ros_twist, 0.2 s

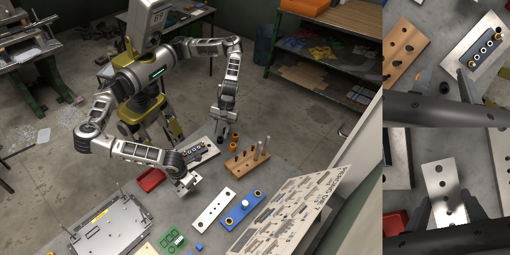R 489 -280 69, 4 25 -97, 99 -14 1, 54. L 485 -38 147, 6 -32 -95, -98 -20 1, 42. Base. Camera 836 -658 935, -44 53 -73, 79 61 -3

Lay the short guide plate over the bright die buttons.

right_twist: {linear: {x: -0.100, y: 0.178, z: 0.084}, angular: {x: 0.02, y: -0.01, z: -0.24}}
right_gripper: {position: 0.042}
left_twist: {linear: {x: 0.158, y: 0.082, z: 0.049}, angular: {x: -0.16, y: -0.06, z: 0.69}}
left_gripper: {position: 0.042}
cmd_vel: {linear: {x: 0.000, y: 0.000}, angular: {z: 0.00}}
